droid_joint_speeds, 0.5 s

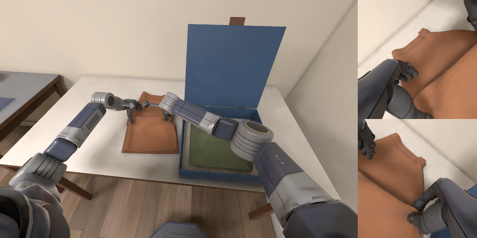R joints -11 70 -77 44 37 -58 61, 634 120 865, 0 8 -100, 100 8 1, 2, tips 18 32 124, 21 50 125, 8 49 125, -13 47 121, -28 87 110. L joints 48 57 -69 64 58 -53 -3, 641 294 855, 1 -9 -100, -98 19 -3, 84, tips 15 3 124, 21 -96 125, 4 -96 125, -12 -97 121, -27 -94 107. Torso joints 583. Base. Head 5 48. Camera 113 9 1442, 66 6 -75, 9 -100 0

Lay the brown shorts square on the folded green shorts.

[0.00, 0.00, 0.00, 0.00, 0.00, 0.00, 0.00, 1.00, 0.000, 0.000, 0.000, 0.000, 0.000, 0.000, 0.000, 0.000, 0.000, 0.000, 0.000, 0.000, 0.000, 0.000, 0.000, -0.01, -0.02, 0.00, -0.03, -0.01, 0.03, -0.01, 0.36, 0.000, -0.022, 0.000, 0.000, 0.019, 0.000, 0.000, 0.017, 0.000, 0.000, 0.025, 0.000, 0.002, 0.022, 0.006, 0.000, 0.000, 0.000, 0.000, 0.00, 0.00]
